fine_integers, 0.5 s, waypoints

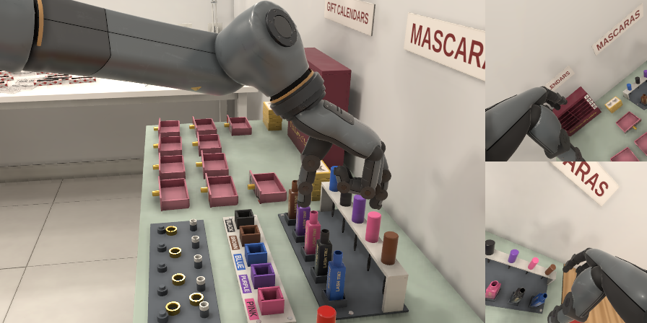R 634 -395 163, 1 0 -100, 96 -29 0, 50, tips 17 -1 124, 27 87 125, 6 44 75, -13 40 67. L 543 113 392, 0 0 -100, -100 0 0, 96, tips 17 13 122, 29 -106 123, 6 -107 125, -18 -107 121. Base. Camera 442 -925 448, 11 91 -39, 99 -12 0
63360,-39461,16335,25171,18765,88,5035,1700,-136,12390,2724,8724,12504,560,4375,7529,-1306,3994,6722,54336,11329,39199,22213,-22215,1,9600,1694,1266,12196,2906,-10599,12349,560,-10692,12459,-1799,-10699,12100,0,0,0

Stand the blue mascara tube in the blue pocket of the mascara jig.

63518,-39327,14214,25091,18876,87,2400,1704,1726,12387,2621,7134,12509,560,4332,7527,-1300,3994,6712,54353,11331,39210,22219,-22220,14,9600,1694,1266,12196,2906,-10599,12349,560,-10691,12459,-1799,-10699,12100,-18,0,-2
